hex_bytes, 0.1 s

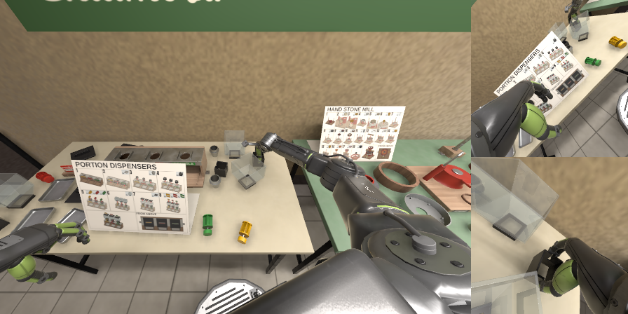R 130 619 622, 0 100 0, 1 0 100, 51, tips 15 14 124, 24 80 125, 6 80 125, -10 43 56, -22 42 50. L -393 422 96, 0 100 0, -24 0 -97, 59, tips 15 -10 125, 24 -84 125, 6 -84 126, -10 -40 66, -22 -39 60. Base. Head -21 45. Camera 675, 0 71 71, 100 0 0

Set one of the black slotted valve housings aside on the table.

800800819800800800A0480080080080080080080080080080080080080080080080080080080080080062F800800800800800800800800800800800800800800800800800800800800
